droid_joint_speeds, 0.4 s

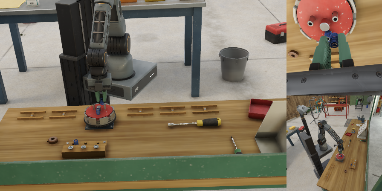R joints 72 10 127 0 43 -9, 167 -329 931, 0 -1 -100, 89 46 -1, 17. Torso joints 474. Base. Camera 1025 -1490 1740, -43 76 -49, 88 47 -4

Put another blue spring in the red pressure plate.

[0.00, -0.09, 0.20, 0.02, -0.11, -0.01, 1.00, 0.000, 0.000, 0.000, 0.000]
